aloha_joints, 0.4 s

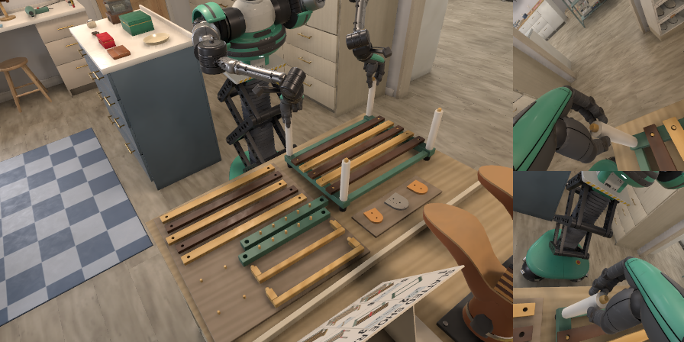R joints 99 27 -95 48 125 -110 -121, 536 -199 198, -1 -2 -100, -84 54 0, 15, tips 14 31 124, 24 59 125, 6 63 124, -10 43 56, -22 42 51. L joints 119 22 -123 80 96 -104 148, 538 202 198, -1 0 -100, 17 -99 0, 16, tips 14 -30 124, 24 -61 125, 6 -61 125, -10 -43 56, -22 -42 51. Torso joints 246. Base. Camera 1360 -764 839, -68 35 -65, 53 84 -11
[2.074, 0.393, -2.140, 1.390, 1.679, -1.811, 2.577, 0.16, 0.014, -0.030, 0.124, 0.024, -0.061, 0.125, 0.006, -0.061, 0.125, -0.010, -0.043, 0.056, -0.022, -0.042, 0.051, 1.730, 0.476, -1.666, 0.845, 2.176, -1.921, -2.118, 0.16, 0.014, 0.031, 0.124, 0.024, 0.059, 0.125, 0.006, 0.063, 0.124, -0.010, 0.043, 0.056, -0.022, 0.042, 0.051, 0.246, 0.000, 0.000, 0.000]

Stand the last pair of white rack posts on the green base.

[2.192, 0.604, -2.193, 1.796, 1.337, -1.489, 2.080, 0.01, 0.016, -0.048, 0.119, 0.022, -0.052, 0.122, 0.006, -0.054, 0.122, -0.010, -0.043, 0.055, -0.021, -0.041, 0.051, 1.716, 0.820, -1.630, 1.275, 2.243, -1.410, -1.390, 0.00, 0.016, 0.046, 0.120, 0.022, 0.052, 0.122, 0.006, 0.054, 0.121, -0.010, 0.042, 0.056, -0.022, 0.041, 0.051, 0.246, 0.000, 0.000, 0.000]
